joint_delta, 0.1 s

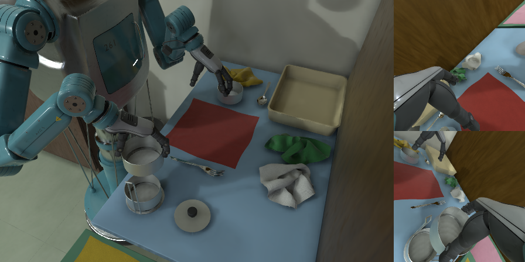R joints 5 43 7 140 55 -92 6, 361 -270 1015, 0 -1 -100, 87 49 0, 96, tips 15 -13 123, 21 106 124, 4 103 126. L joints 25 -2 -37 128 -13 -115 29, 405 62 1004, 0 0 -100, -100 0 0, 96, tips 15 12 123, 21 -106 124, 4 -106 125. Torso joints 366. Base. Camera 698 -677 1582, -30 65 -70, 91 41 0

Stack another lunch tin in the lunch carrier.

R461500531521513506494491t500518504i499490503m501490501 B500500500
